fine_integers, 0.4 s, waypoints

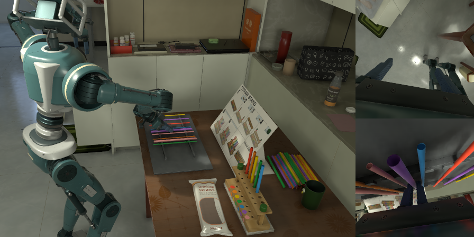R 524 -154 790, 66 -38 -65, 50 87 0, 10. L 353 440 1096, 0 0 -100, 0 -100 0, 110. Base. Camera -463 -1267 1766, 58 63 -52, 75 -66 4
52431,-15397,78969,5967,22111,-2699,1036,35291,44050,109595,31416,7,1,11000,0,0,0

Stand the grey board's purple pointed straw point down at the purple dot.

52393,-15595,80390,6141,22050,-2705,796,35291,44054,109594,31416,8,0,11000,-5,-11,0
